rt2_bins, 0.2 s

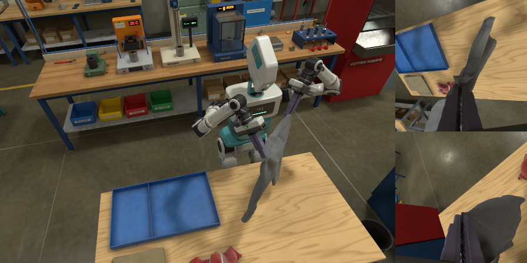R 582 -208 554, 61 29 -74, -51 -56 -65, 3. L 381 23 565, 24 -44 -86, 21 89 -40, 4. Base. Camera 1170 -635 1386, -69 16 -70, 27 96 -4

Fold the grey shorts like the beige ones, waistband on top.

0 130 128 131 122 127 132 254 125 126 125 128 130 128 249 128 128 128
